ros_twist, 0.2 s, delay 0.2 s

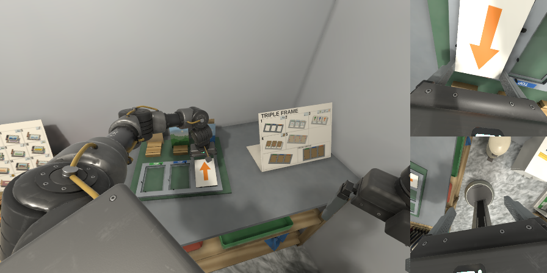R 379 -72 409, 0 0 -100, 0 -100 0, 110. L 551 458 46, 14 5 -99, -72 69 -6, 99. Head 42 41. Camera 112 57 732, 56 50 -66, 67 -74 0

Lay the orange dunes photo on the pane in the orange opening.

right_twist: {linear: {x: 0.000, y: 0.000, z: 0.000}, angular: {x: 0.00, y: 0.00, z: 0.00}}
right_gripper: {position: 0.110}
left_twist: {linear: {x: 0.003, y: -0.004, z: -0.026}, angular: {x: 0.11, y: 0.22, z: 0.02}}
left_gripper: {position: 0.093}
head: {pan: 0.00, tilt: 0.00}
